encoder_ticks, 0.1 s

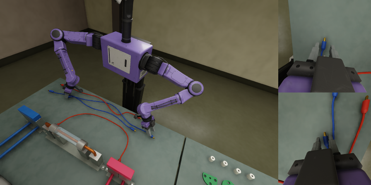R joints 101 61 36 123 20 81 -67, 397 -345 33, 25 -37 -89, -82 -57 1, 29. L joints 129 101 11 136 1 106 -77, 281 416 58, 3 45 -89, 100 -7 0, 37. Torso joints 820. Base. Camera 749 499 876, -64 -31 -70, -53 84 12
3193,2743,2459,3451,2276,2967,1281,29,3516,3196,2168,3599,2057,3257,1177,37,820,0,0,2048

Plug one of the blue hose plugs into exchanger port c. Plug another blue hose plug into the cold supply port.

3161,2724,2464,3426,2270,2945,1307,29,3617,3179,2031,3565,2062,3209,1223,37,820,0,0,2048
